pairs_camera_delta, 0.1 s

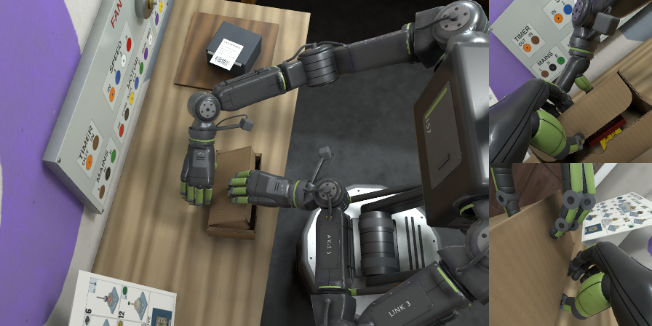R -95 75 1192, -5 61 79, -6 79 -62, 30, tips 15 24 124, 21 69 125, 4 69 125, -13 70 122, -28 72 110. L 3 63 1137, -48 24 85, 84 38 37, 40, tips 15 -21 123, 21 -75 125, 4 -76 125, -13 -74 122, -27 -75 110. Base. Camera 1973, 1 -39 -92

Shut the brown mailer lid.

R: position x=+0 y=+0 z=+0 grip=+1 thumb thumb_x=+0 thumb_y=+0 thumb_z=+0 index index_x=+1 index_y=+1 index_z=+0 ring ring_x=+0 ring_y=+0 ring_z=+0 little little_x=+0 little_y=+1 little_z=+0 | L: position x=+3 y=+4 z=+10 rotation rx=+0.5 ry=-2.7 rz=+1.2 grip=-2 thumb thumb_x=+0 thumb_y=-1 thumb_z=+0 index index_x=+0 index_y=+2 index_z=+0 middle middle_x=+0 middle_y=+0 middle_z=+0 ring ring_x=+0 ring_y=+0 ring_z=+0 little little_x=+0 little_y=+0 little_z=+0
